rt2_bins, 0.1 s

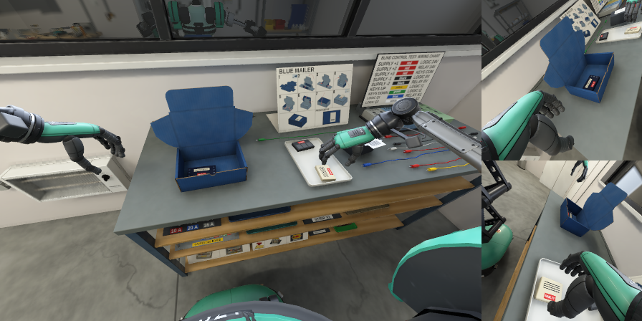R 433 -432 92, 0 -1 -100, 34 94 -1, 65, tips 15 7 124, 21 87 125, 4 86 125, -13 87 122, -27 89 109. L 474 263 188, -7 -11 -99, -82 57 0, 50, tips 15 -15 125, 21 -80 125, 4 -80 125, -12 -80 122, -27 -82 109. Base. Head -12 41. Camera 116 -17 497, 68 -15 -72, -20 -98 2

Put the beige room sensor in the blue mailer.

0 130 128 119 129 130 139 82 128 128 128 128 128 128 128 128 128 128 128 128 128 128 128 128 128 128 128 128 128 122 128 128 128 128 128 128 128 128 128 128 128 128 128 128 128 128 128 128 128 128
